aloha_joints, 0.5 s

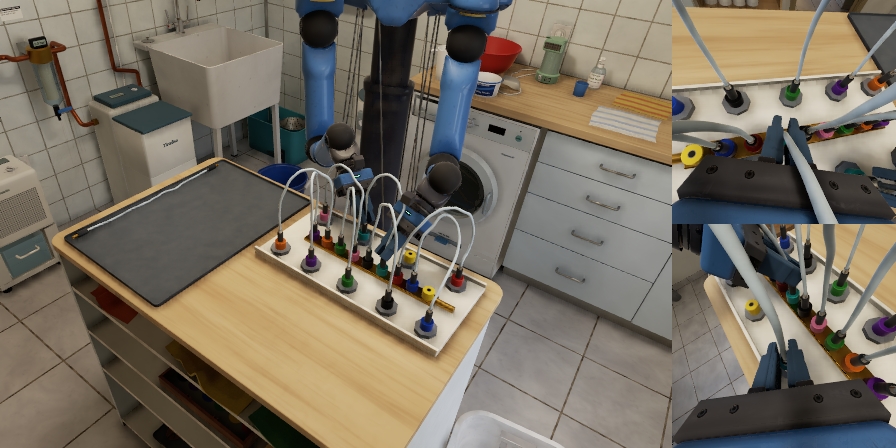R joints -22 9 121 12 -86 167, 538 17 88, 55 45 -70, 63 -78 0, 14. L joints -3 25 97 29 -86 146, 664 76 88, 49 -51 -71, -71 -70 1, 10. Torso joints 626. Base. Camera 1554 90 820, -79 -12 -60, -18 98 5
[-0.056, 0.438, 1.694, 0.501, -1.505, 2.541, 0.10, -0.378, 0.162, 2.109, 0.212, -1.508, 2.913, 0.15, 0.626, 0.000, 0.000, 0.000]

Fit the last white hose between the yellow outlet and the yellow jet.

[-0.041, 0.418, 1.731, 0.505, -1.533, 2.541, 0.22, -0.369, 0.138, 2.146, 0.216, -1.532, 2.909, 0.22, 0.626, 0.000, 0.000, 0.000]
